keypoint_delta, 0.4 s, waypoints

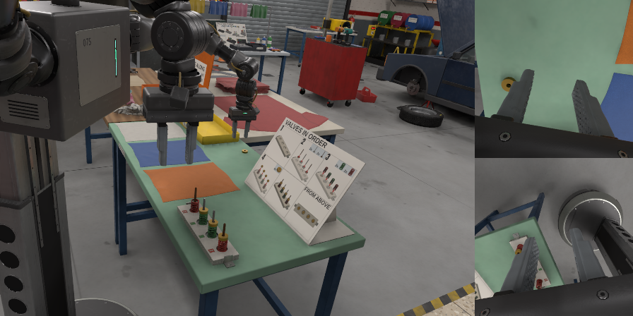R -78 285 612, 0 100 0, -93 0 -36, 36. L 75 576 1526, 0 100 -1, -93 0 -36, 44. Base. Camera 697, 4 41 91, 99 -11 0

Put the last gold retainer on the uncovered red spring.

R500500500 L523523570503501499501500506 B500500500
